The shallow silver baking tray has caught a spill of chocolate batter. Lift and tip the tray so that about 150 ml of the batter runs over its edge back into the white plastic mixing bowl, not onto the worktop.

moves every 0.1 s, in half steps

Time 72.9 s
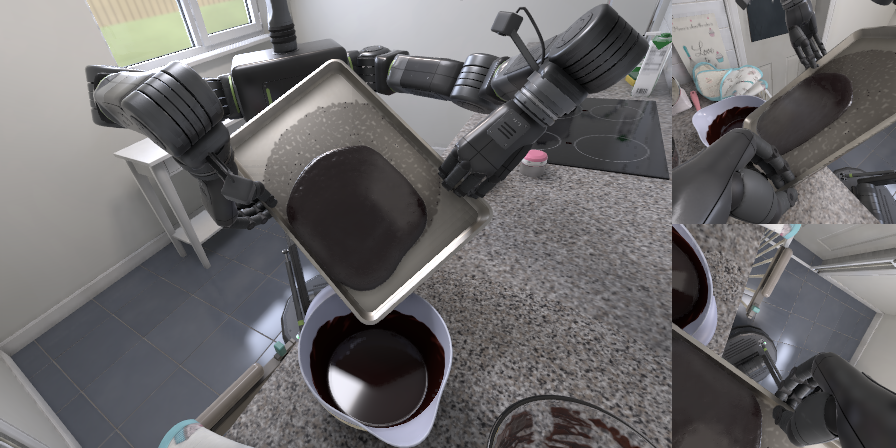C537 R465569362547556568434573485000t516544622i522561625m504557625r487556621l473557609e408529394 L539569370478581554578481560003t515463623i520445624m504444624r487444622l472443609e567554428

L495492502
hold
hold
hold
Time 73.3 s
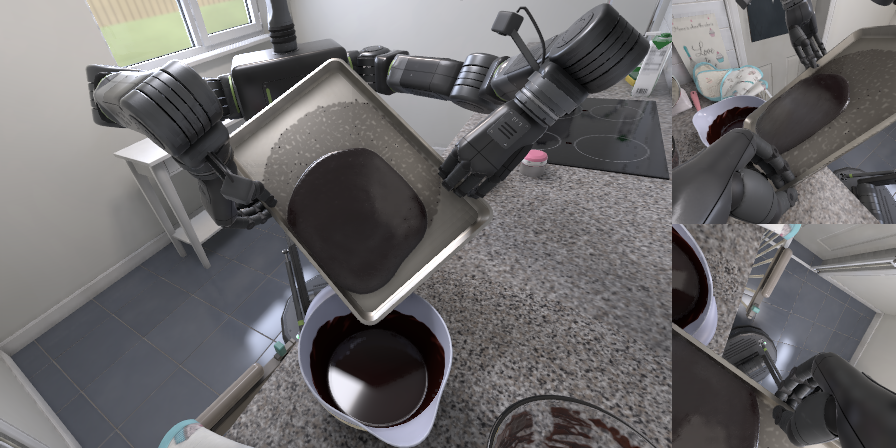C537 R465569362547556568434573485000t516544622i522561625m504557625r487556621l473557609e408529394 L539569370478581554578481560003t515463623i520445624m504444624r487444622l472443609e566554428

R502494505
hold
hold
hold
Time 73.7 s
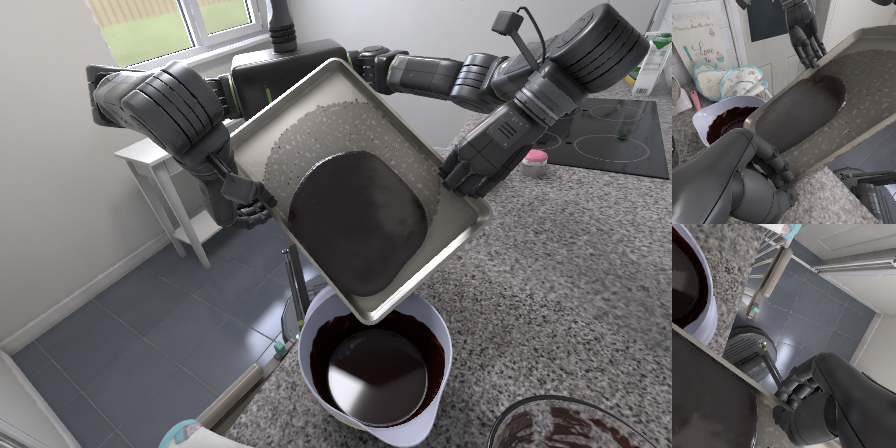C537 R465569362547556568434573485000t516544622i522561625m504557625r487556621l473557609e408529394 L539569370478581554578481560003t515463623i520445624m504444624r487444622l472443609e566554428

hold
hold
hold
hold
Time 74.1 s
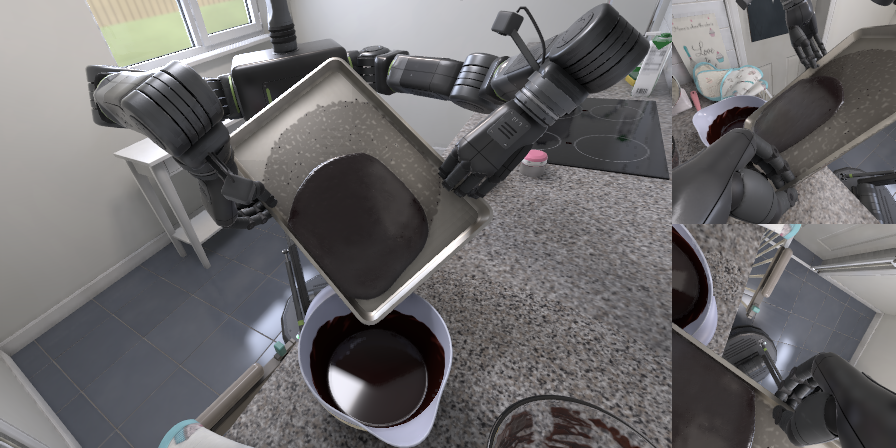C537 R465569362547556568434573485000t516544622i522561625m504556625r487556621l473557609e408529394 L539569370478581554578481560003t515463623i520445624m504444624r487444622l472443609e566554428

hold
hold
L495492504501500498500
R501492503e513492501 Lt504473487m500505497
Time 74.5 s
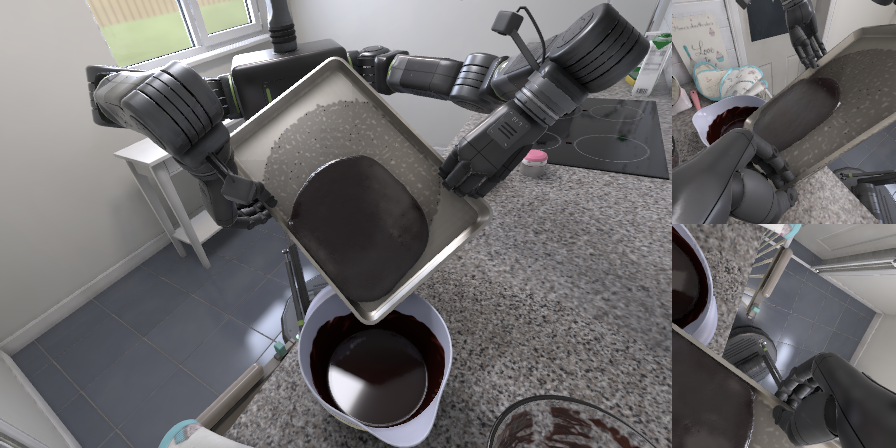C537 R465569362547556568434573485000t516544622i522561625m504556625r487556621l473557609e408529394 L539569370479581554578481560003t515463623i520445624m504444624r487444622l472443609e566554428

hold
R501490503500500500500
L496494503
hold
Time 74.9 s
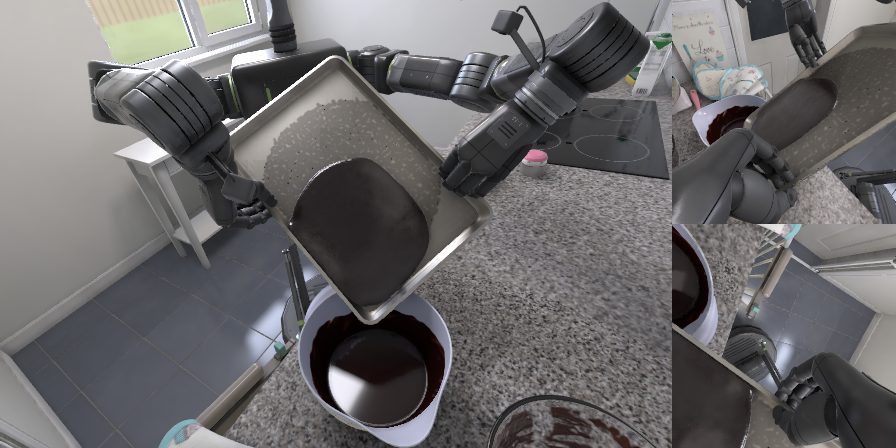C537 R465569362546556569434573485000t516544622i522561625m504556625r487555621l473557609e409528394 L539569370479581554578480560003t515463623i520445624m504444623r487444622l472443609e566553428

L495492502502500501500
R500492504
Rt501521489i498483493m501487493r500497499
hold
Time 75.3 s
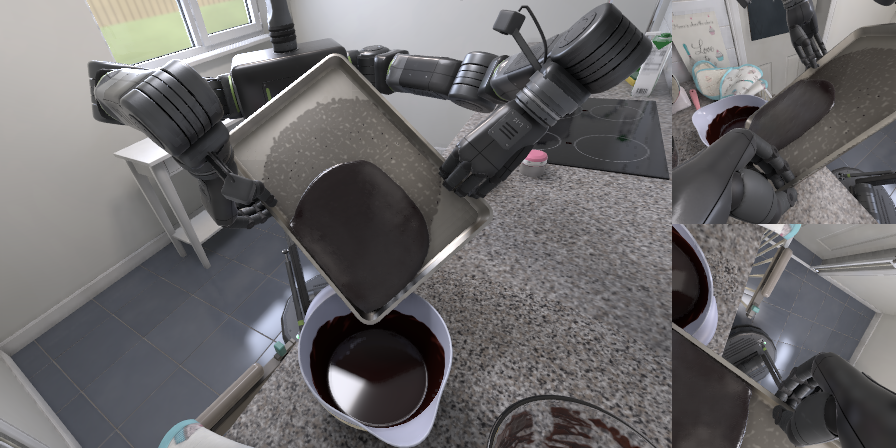C537 R465569362546556569434573485000t516544622i520561625m504556625r487555621l473557609e409528394 L539569369478581555578480560003t515463623i520445624m504444623r487444622l472443609e565553428

hold
hold
hold
R501492503500502500500
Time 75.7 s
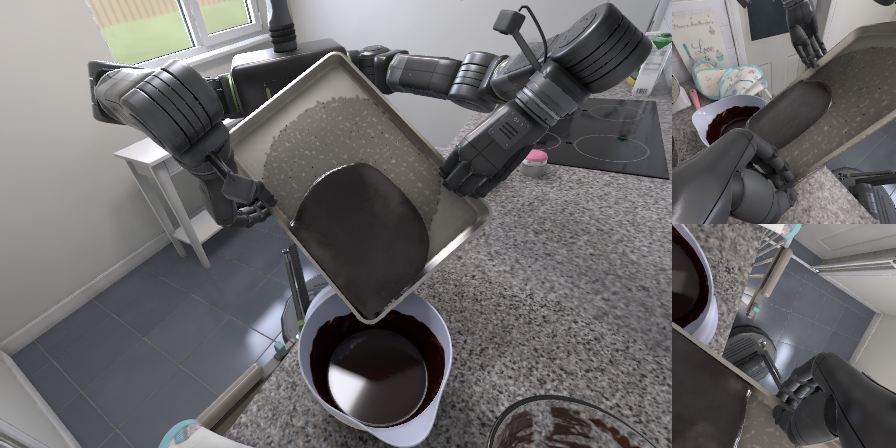C537 R465569362546556569434573485000t516544622i519561625m505556625r487555621l473557609e409528394 L539569370478581555578480560003t515463623i520445624m504444623r487444622l472443609e565553428

hold
R500494504
R500494504500500500500
hold
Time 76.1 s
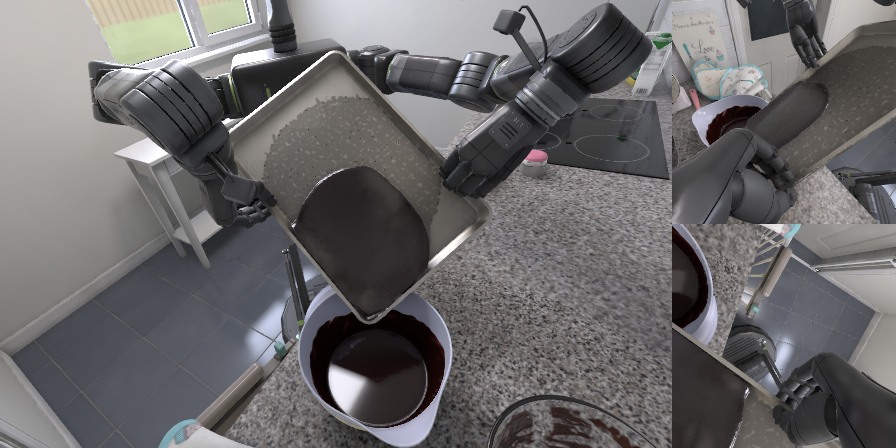C537 R465569362546556569434573485000t516544622i519561625m505556624r487555621l473557609e409528394 L539569370478581555578480560003t515463623i520445624m504444623r487444622l472443609e565553428

Rt500520490m500488494r501497499l499499500
hold
hold
hold
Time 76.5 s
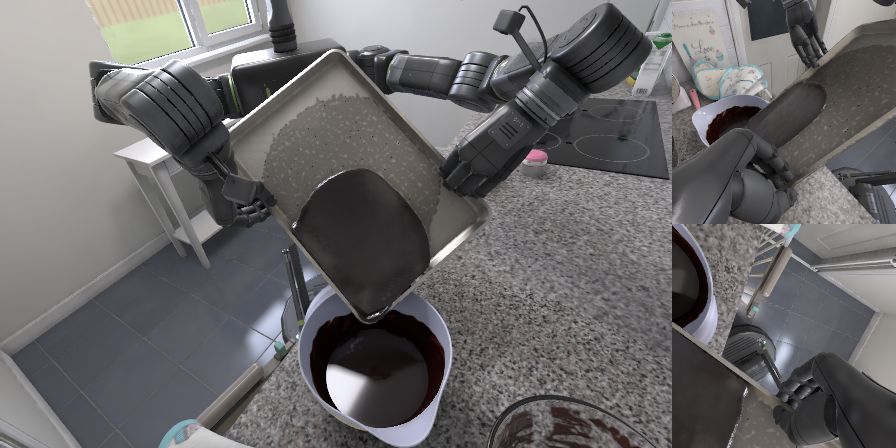C537 R465569362546556569434573485000t516544622i519561625m503556624r488555621l472557609e409528394 L539569369478581555578480560003t515463623i520445624m504444623r487444622l472443609e565553428

Re511494501
L496492503
R501492503
hold
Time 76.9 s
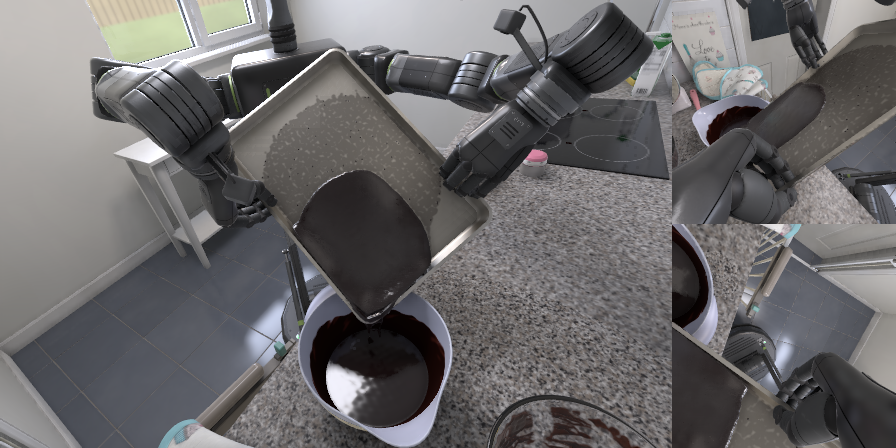C537 R465569362546556569434573486000t516544622i519561625m503556624r488555621l472557609e410528394 L539569369478581555578480560003t515462623i520445624m504444623r487444622l472443609e565553428

R501492503500500500500
L494492503
R500492504e511496501
R500492504500502500500e511494501
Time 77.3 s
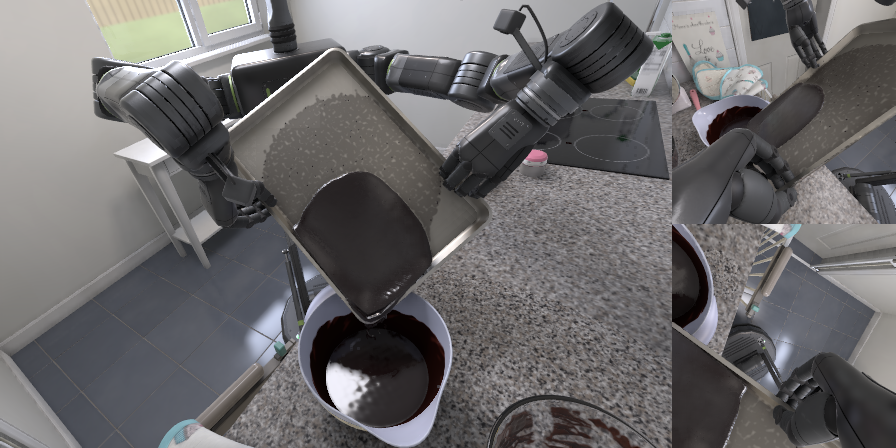C537 R465569362546555569434573486000t516544622i519562625m503556624r488555621l472557609e410528394 L539569369478581555578480560003t515462623i520445624m504444623r487444622l472443609e565553427

Re511494501 L495492504
hold
R501492503500500500500
hold
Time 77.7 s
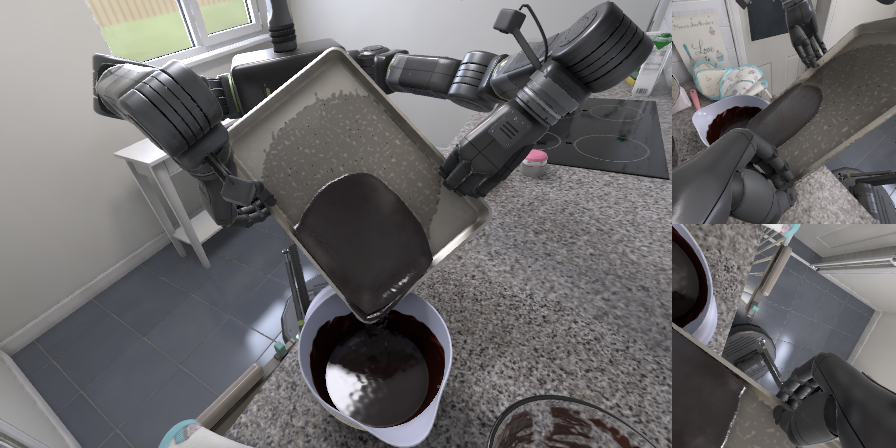C537 R465568361547555569434573486000t516544622i519561625m503556624r488555621l472557609e411527395 L539568369478581555578480560003t515462623i520445624m504444623r487444622l472443609e565552427

hold
hold
hold
Rt500520490i501483493r500498500l501498500
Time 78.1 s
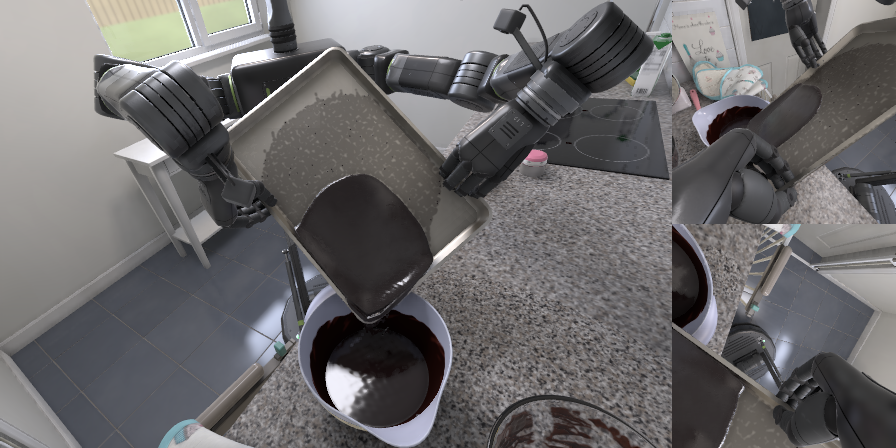C537 R465568361546555570433573486000t516544622i519561625m503556624r488555621l472557609e411527395 L539568369478581555578480560003t515462623i520445624m504444623r487444622l472443609e565552427

hold
hold
hold
hold
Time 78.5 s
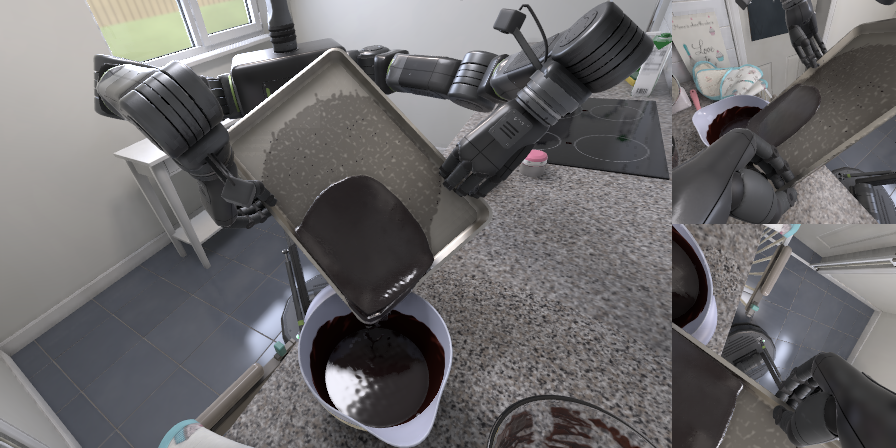C537 R465568361546555570433573486000t516544622i520561625m503556624r487555622l472557610e411527395 L539568369478581555578480560003t515463623i520445624m504444623r487444622l472443609e565552427

Lt505474488m500504498r501506497
hold
hold
hold
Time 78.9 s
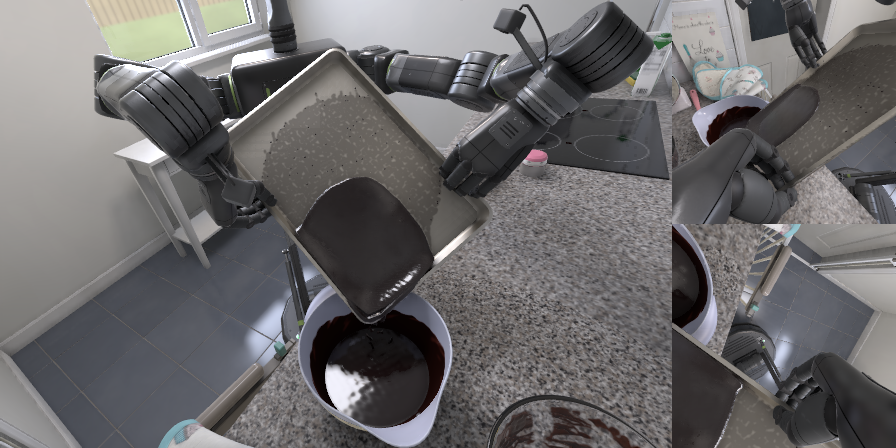C537 R465568361546555570433573486000t516544622i520561625m503556624r487555622l472557610e411527395 L539568369478581555578480560003t515463623i520445624m504444623r488445621l472443609e565552427

hold
hold
hold
hold
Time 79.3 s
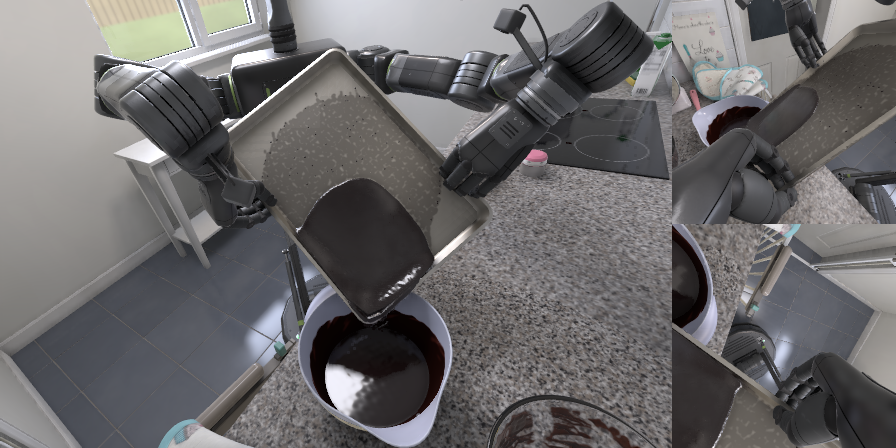C537 R465568361546555570433573486000t516544622i520561625m503556624r487555622l472557610e411527395 L539568369478581555578480560003t515463623i520445624m504444623r488445621l472443609e565552427

hold
hold
hold
hold
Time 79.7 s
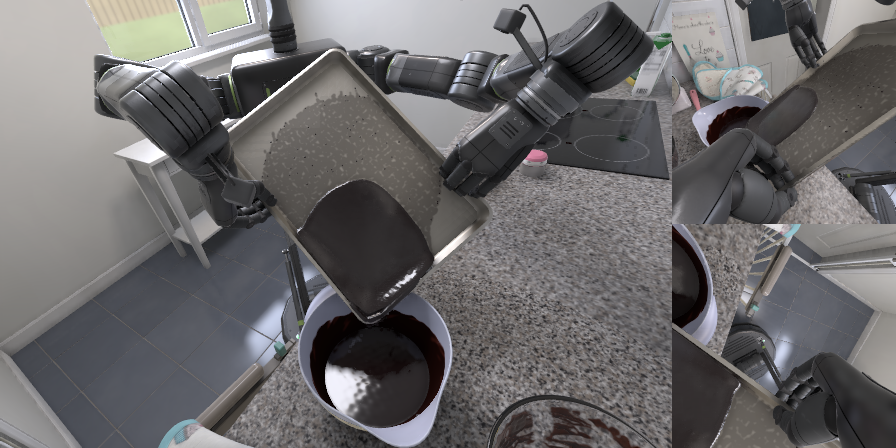C537 R465568361546555570433573486000t516544622i520561625m503556624r487555622l472557610e411527395 L539568369478581555578480560003t515463623i520445624m504444623r488445621l472443609e565552427

hold
hold
hold
Rt499520490r500497499l500498499
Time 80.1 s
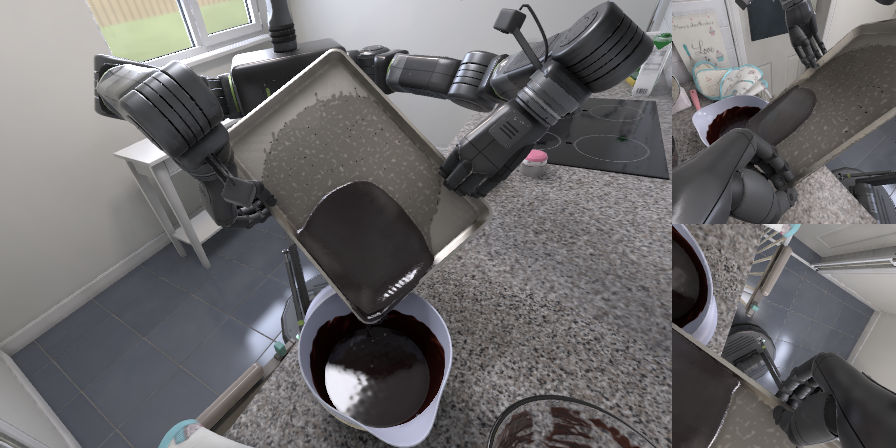C537 R465568361546555570433573486000t516544622i520561625m503556624r487555622l472557610e411527395 L539568369478581555578480560003t515463623i520445624m504444623r488445621l472443609e565552427

hold
hold
hold
hold
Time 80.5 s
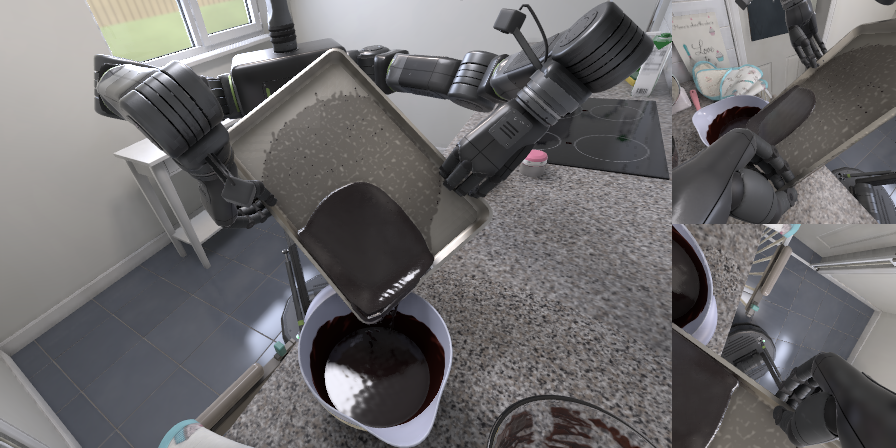C537 R465568361546555570433573486000t515544622i520561625m503556624r487555622l472556609e411527395 L539568369478581555578480560003t515463623i520445624m504444623r488445621l472443609e565552427

hold
hold
hold
hold
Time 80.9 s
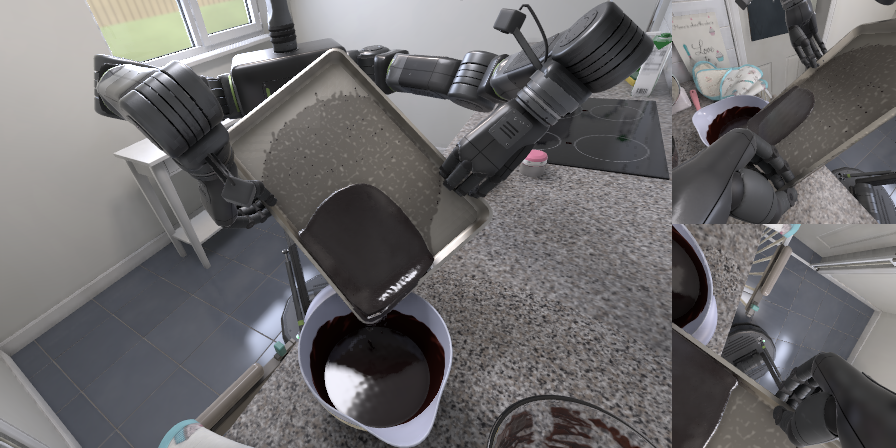C537 R465568361546555570433573486000t515544622i520561625m503556624r487555622l472556609e411527395 L539568369478581555578480560003t515463623i520445624m504444623r488445621l472443609e565552427

hold
hold
Lt504474488r500505498
hold
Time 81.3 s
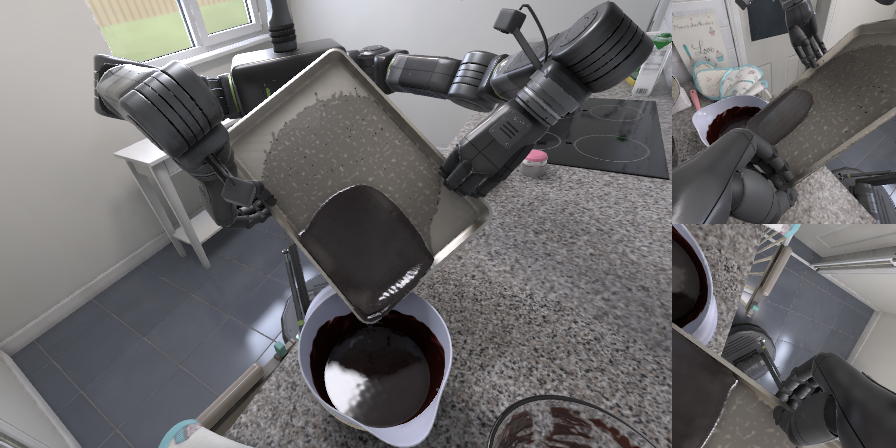C537 R465568361546555570433573486000t515544622i520561625m503556624r487555622l472556609e411527395 L539568369478581555578480560003t515463623i520445624m504444623r487445621l472443609e565552427

hold
hold
hold
hold
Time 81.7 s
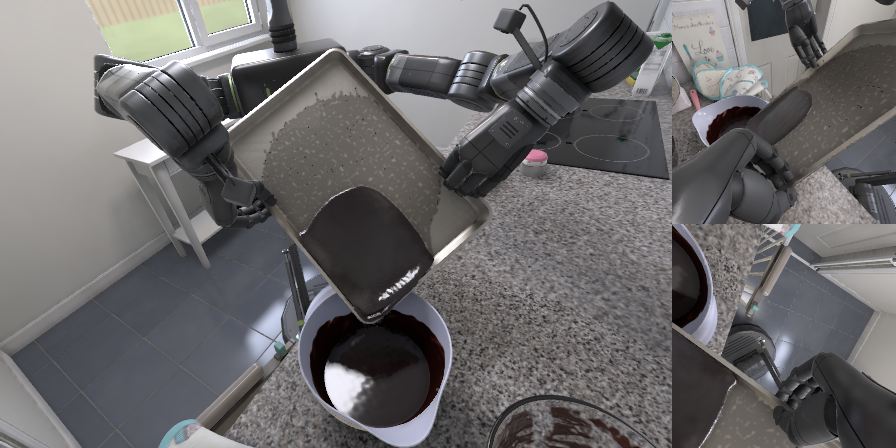C537 R465568361546555570433573486000t515544622i520561625m503556624r487555622l472556609e411527395 L539568369478581555578480560003t515463623i520445624m504444623r487445621l472443609e565552427

hold
hold
hold
hold
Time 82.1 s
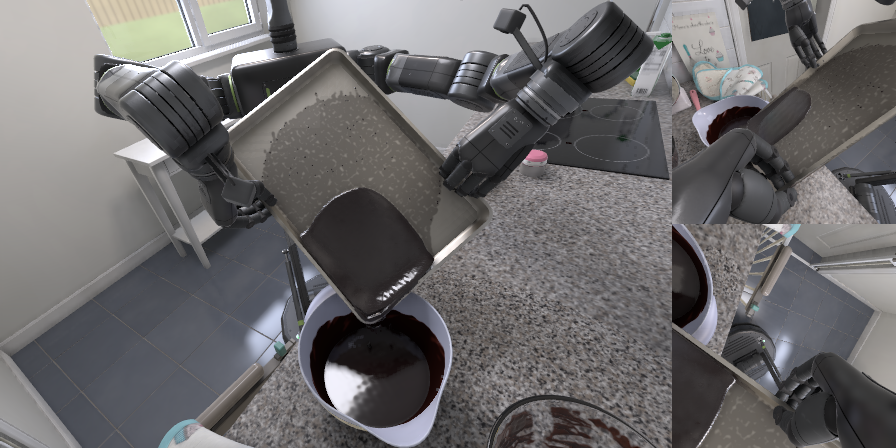C537 R465568361546555570433573486000t515544622i520561625m503556624r487555622l472556609e411527395 L539568369478581555578480560003t515463623i520445624m504444623r487445621l472443609e565552427

hold
hold
hold
hold
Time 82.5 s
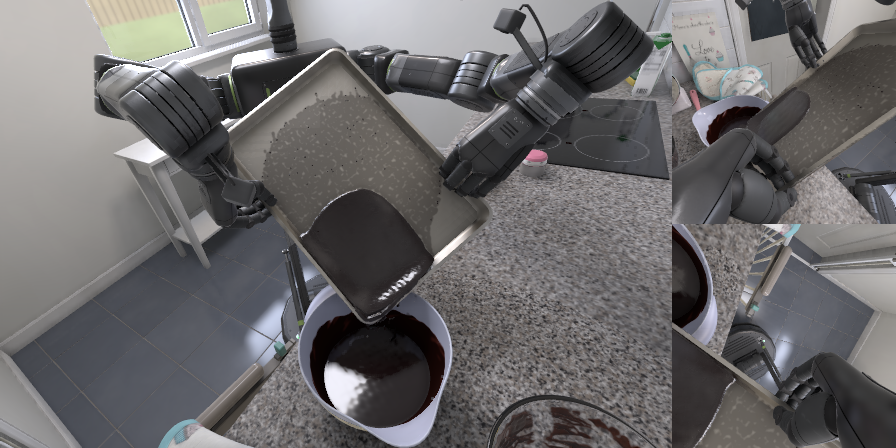C537 R465568361546555570433573486000t515544622i520561625m503556624r487555622l472556609e411527395 L539568369478581555578480560003t515463623i520445624m504444623r487445621l472443609e565552427

hold
hold
hold
hold
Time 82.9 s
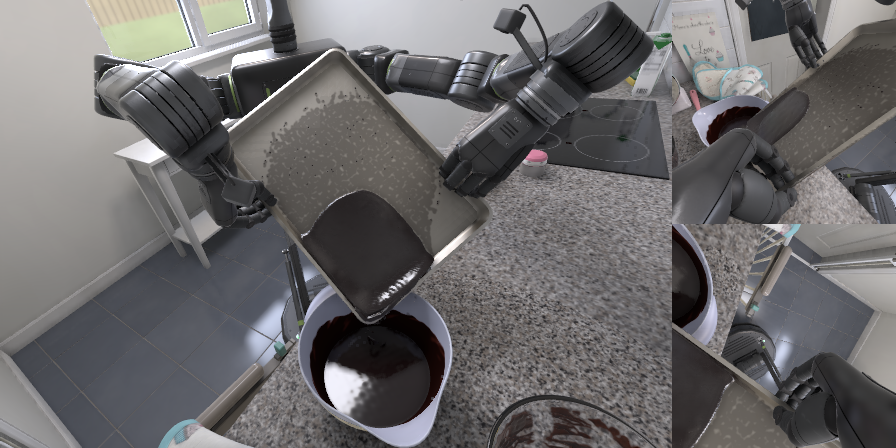C537 R465568361546555570433573486000t515544622i520561625m503556624r487555622l472556609e411527395 L539568369478581555578480560003t515463623i520445624m504444623r487445621l472443609e565552427

hold
hold
hold
hold
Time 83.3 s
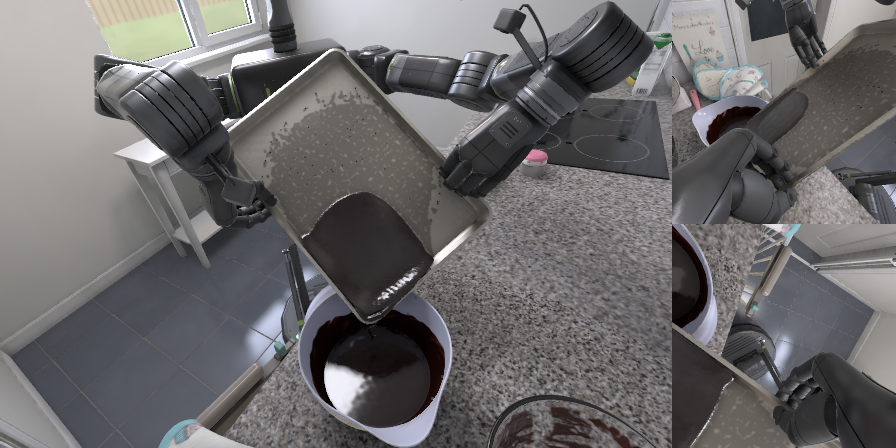C537 R465568361546555570433573486000t515544622i520561625m503556624r487555622l472556609e411527395 L539568369478581555578480560003t515463623i520445624m504444623r487445621l472443609e565552427

hold
Rt498519490l502498499
hold
hold
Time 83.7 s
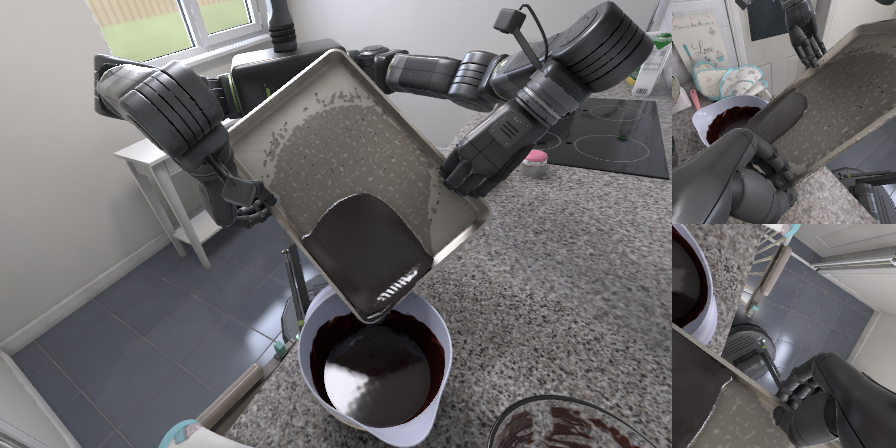C537 R465568361546555569433573486000t515544622i520561625m503556624r487555622l473556609e411527395 L539568369478581555578480560003t515463623i520445624m504444623r487445621l472443609e565552427

Rt499520490l500499500
hold
hold
hold
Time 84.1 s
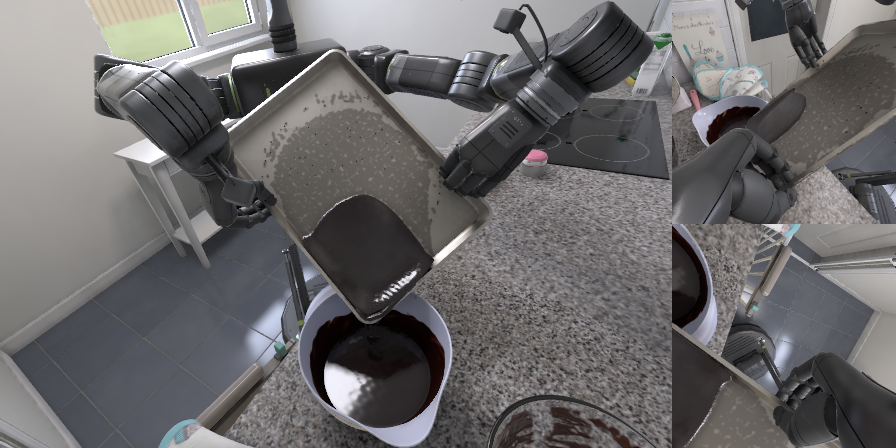C537 R465568361546555569433573486000t515544622i520561625m503556624r487555622l472557609e411527395 L539568369478581555578480560003t515463623i520445624m504444623r487445621l472443609e565552427

hold
hold
hold
hold
